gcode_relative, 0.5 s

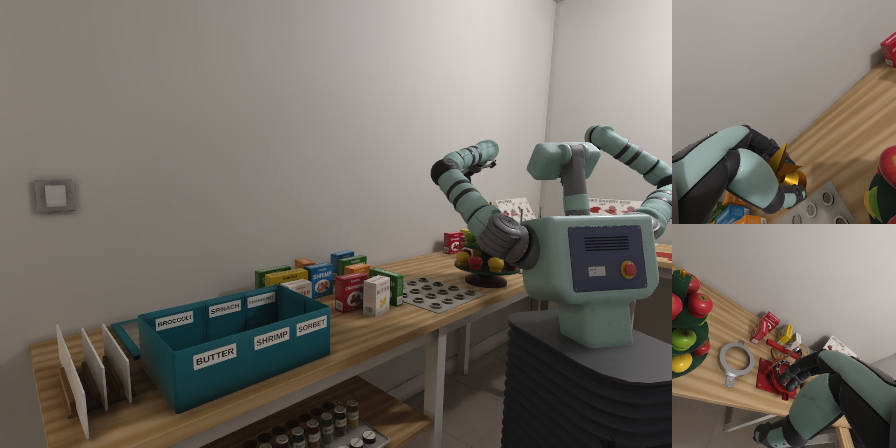R 455 -300 413, 0 0 -100, 100 0 0, 51, tips 12 7 104, 18 71 105, 4 71 105. L 580 96 361, 0 1 -100, -81 -59 0, 19, tips 13 -22 104, 18 -53 105, 3 -54 105. Base. Camera -883 898 479, 97 -19 -15, -20 -98 1

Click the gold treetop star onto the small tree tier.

T1 G91 G1 X0.0 Y-0.4 Z-0.1 A0.0 B0.0 C0.0 S51.5
T2 G91 G1 X-12.8 Y-105.3 Z3.4 A0.0 B-0.1 C-6.0 S4.5
